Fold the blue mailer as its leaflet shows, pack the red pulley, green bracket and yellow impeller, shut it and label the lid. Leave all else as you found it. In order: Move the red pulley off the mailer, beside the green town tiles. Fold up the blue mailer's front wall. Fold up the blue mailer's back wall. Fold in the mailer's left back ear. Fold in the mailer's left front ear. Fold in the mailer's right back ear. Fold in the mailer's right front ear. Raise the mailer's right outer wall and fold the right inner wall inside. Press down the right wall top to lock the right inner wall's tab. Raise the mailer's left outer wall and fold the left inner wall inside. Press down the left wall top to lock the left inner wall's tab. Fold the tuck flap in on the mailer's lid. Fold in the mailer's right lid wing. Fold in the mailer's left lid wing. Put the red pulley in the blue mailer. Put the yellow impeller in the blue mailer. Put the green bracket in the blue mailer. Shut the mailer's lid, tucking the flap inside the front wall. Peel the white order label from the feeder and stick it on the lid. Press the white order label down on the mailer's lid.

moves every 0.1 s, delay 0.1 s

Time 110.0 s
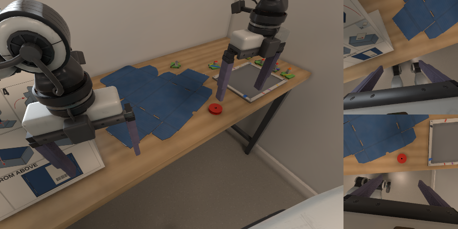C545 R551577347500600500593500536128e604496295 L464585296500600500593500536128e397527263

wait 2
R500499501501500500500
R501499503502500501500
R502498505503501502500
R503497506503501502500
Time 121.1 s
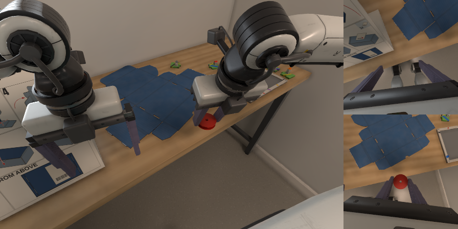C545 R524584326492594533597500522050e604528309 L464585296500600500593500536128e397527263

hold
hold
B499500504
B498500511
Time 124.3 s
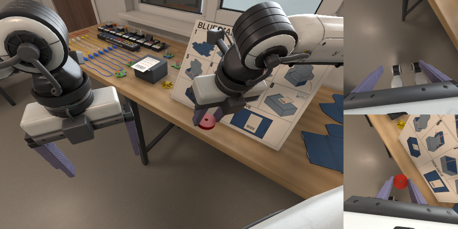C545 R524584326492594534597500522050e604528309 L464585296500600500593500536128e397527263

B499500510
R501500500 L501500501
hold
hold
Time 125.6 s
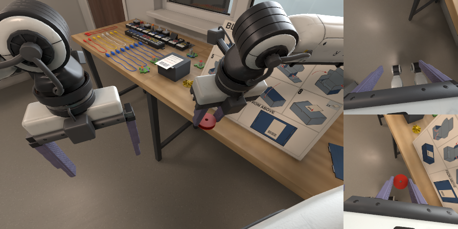C545 R524584326492594533597500523050e606528307 L464585296500600500593500536128e398527266

B490499565
L500500499 B489499570
R499500500 L500500499 B489499575
R499500500 B489499578
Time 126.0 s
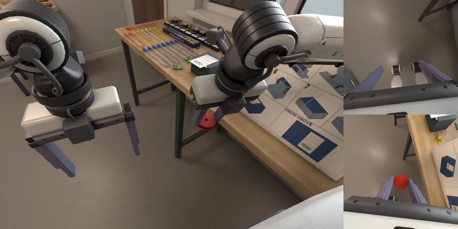C545 R524584326492594534597500523050e604528309 L464585296500600500593500536128e397527263

B489499580
B489500580
B489500578
B489499575
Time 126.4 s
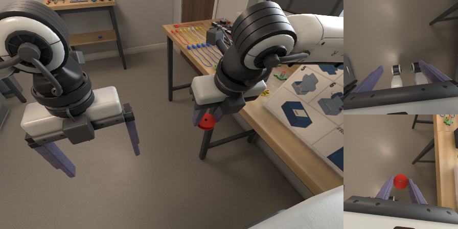C545 R524584326493594533597500523050e603528309 L464585296500600500593500536128e397527263

B489499572
B490499567
B491499561
B493500553
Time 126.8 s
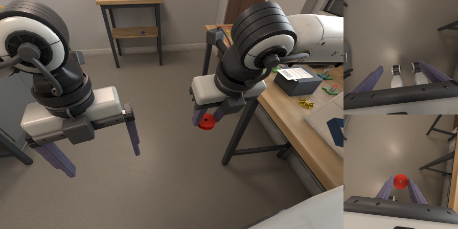C545 R524584326493594534597500522050e604528309 L464585296500600500593500536128e397527263

R501500500 B494500544
B495500535
B496500526
R501500500 L501500500 B498500516
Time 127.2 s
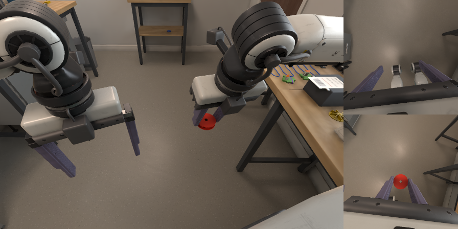C545 R524584326492594534597500522050e604528309 L464585296500600500593500536128e397527263

R501500500 L501500501 B498500506
B493500501
B484500499
B473500500
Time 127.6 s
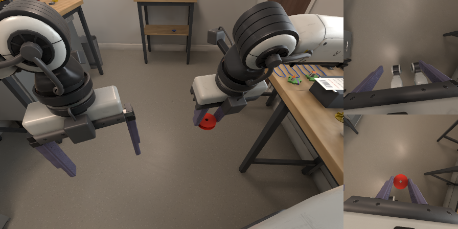C545 R524584326492594533597500523050e604528309 L464585296500600500593500536128e397527262

B462500500
B452500501
B445500501
B440500501
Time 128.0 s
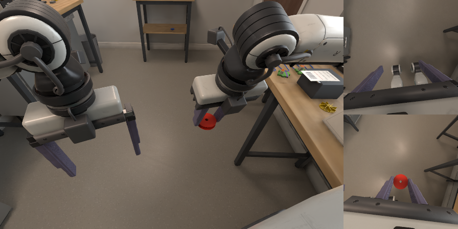C545 R524584326492594533597500523050e604528309 L464585296500600500593500536128e397527263

B436500500
B434500500
B434500501
B436500501
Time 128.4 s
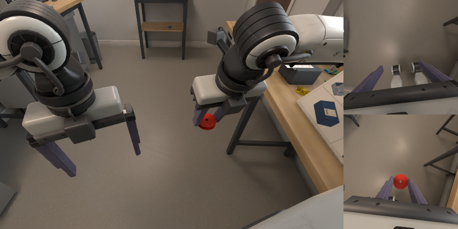C545 R524584326492594534597500523050e604528309 L464585296500600500593500536128e397527263

B439500500
B444500500
B451500500
B460500501
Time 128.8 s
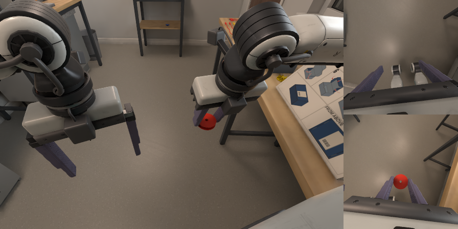C545 R524584326492594534597500523050e604528309 L464585296500600500593500536128e397527263

B470500501
B481500500
B491500499
B498500497
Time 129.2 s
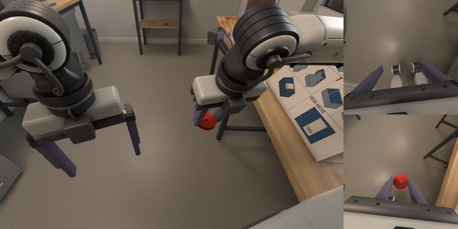C545 R524584326492594534597500523050e604528309 L464585296500600500593500536128e397527263

B501500492
B501500485
B500500478
R501500500 B499500471
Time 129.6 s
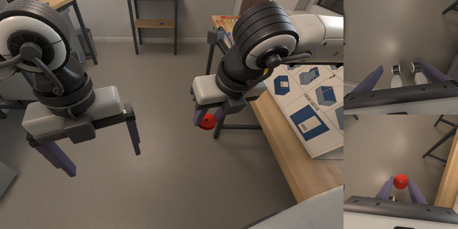C545 R524584326492594534597500523050e604528309 L464585296500600500593500536128e397527263

L501500500 B499500464
B500500457
B500500451
B500500446
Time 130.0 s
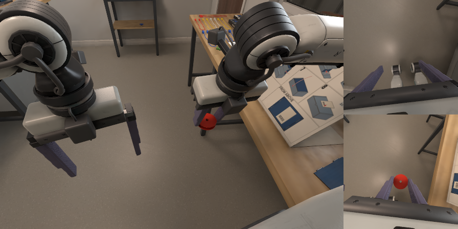C545 R524584326492594534597500523050e604528309 L464585296500600500593500536128e398527263

B500500441
R501500500 B500500436
R501500500 B500500432
B500500428
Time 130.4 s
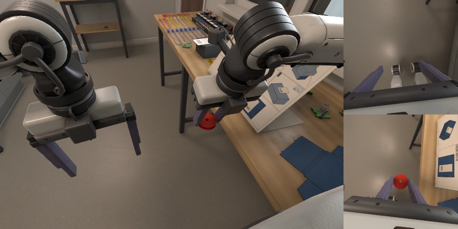C545 R525584326492594534597500523050e604528309 L464585296500600500593500536128e397527263

B500500424
B500500421
L501500500 B500500419
B500500418
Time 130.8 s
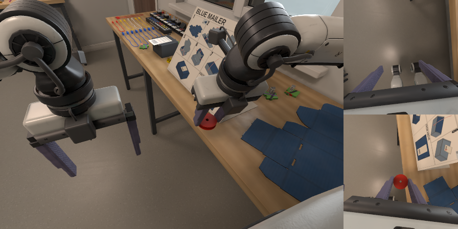C545 R525584326492594534597500523050e604528309 L464585296500600500593500536128e398527263

B500500417
B500500416
B500500416
B500500417
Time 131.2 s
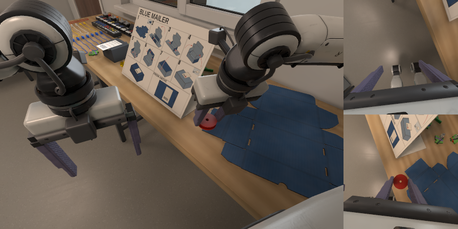C545 R525584326492594534597500523050e604528309 L464585296500600500593500536128e398527263

B500500418
B500500420
B500500423
B500500426
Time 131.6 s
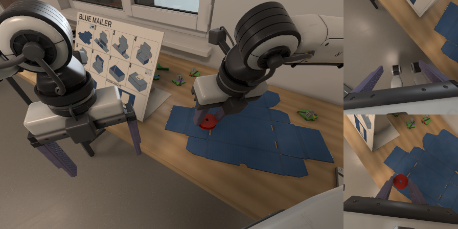C545 R525584326492594534597500523050e604528309 L464585296500600500593500536128e398527263

B500500429
B500500433
B500500438
B500500443
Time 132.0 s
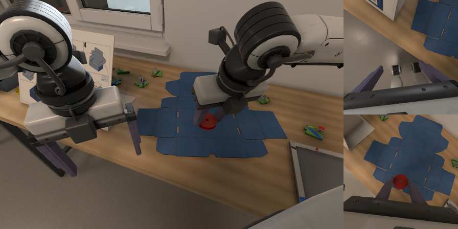C545 R525584326492594534597500523050e604528309 L464585296500600500593500536128e398527263

L499500500 B500500449
B500500454
B500500460
B500500467
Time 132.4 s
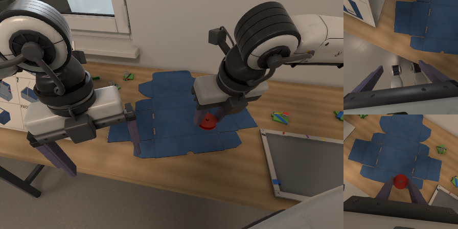C545 R525584326492594534597500523050e604528309 L464585296500600500593500536128e397527263

R499500500 B500500474
B500500480
B500500487
R499500500 L499500499
